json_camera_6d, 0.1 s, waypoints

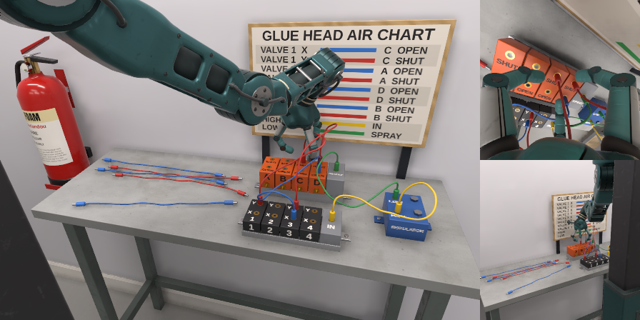R 174 -23 890, 20 81 55, 94 0 -34, 58, tips 0 -35 141, 31 18 143, -35 20 143. Base. Camera 534, -5 -87 -48
{"arm": {"position": [0.174, -0.023, 0.890], "rotation": [0.271, -0.583, 0.766, 0.942, -0.003, -0.336], "gripper": 0.058, "thumb": [0.000, -0.035, 0.141], "index": [0.031, 0.018, 0.143], "middle": [-0.035, 0.020, 0.143]}, "base": [0.000, 0.000, 0.000]}

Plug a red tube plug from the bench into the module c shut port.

{"arm": {"position": [0.166, -0.033, 0.886], "rotation": [0.271, -0.582, 0.767, 0.942, -0.003, -0.336], "gripper": 0.073, "thumb": [0.000, -0.041, 0.148], "index": [0.035, 0.020, 0.147], "middle": [-0.047, 0.027, 0.150]}, "base": [0.000, 0.000, 0.001]}
